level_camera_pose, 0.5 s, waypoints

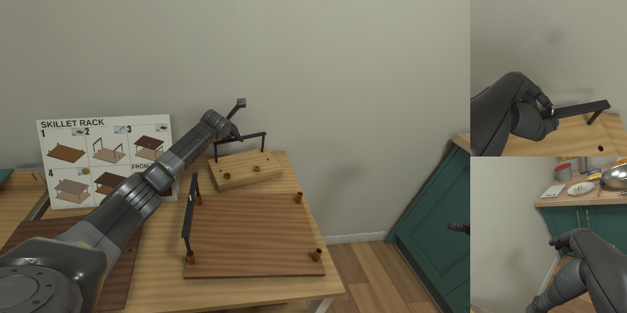R 450 350 253, -22 58 79, 96 0 27, 96, tips 15 -12 123, 21 106 124, 4 106 125, -13 107 122, -28 104 102. L 16 483 724, 56 79 26, 42 0 -91, 3, tips 14 -34 124, 16 -59 126, 7 -44 69, -9 -40 61, -21 -40 55. Base. Head 30 38. Camera 1135, 0 62 78, 100 0 0
R613588313478558579596500527096t500500500i500500500m500500500r500500500l500500500 L504621431556579526542500409003t500500500i500500500m500500500r500500500l500500500 B500500500 E500500

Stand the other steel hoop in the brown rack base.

R612588313 L504611431556579526542500409000t504483494i503516494m500500494r499499495l500499497
